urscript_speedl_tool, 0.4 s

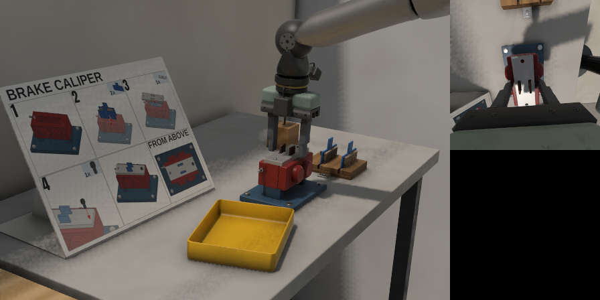R 144 420 1337, 0 100 0, 85 0 -53, 58. Camera 524, 1 31 95, 100 -4 0

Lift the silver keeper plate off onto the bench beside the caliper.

speedl(in_tool([0.000, -0.001, 0.011, 0.00, 0.00, 0.00]), a=5)
rq_move(121)
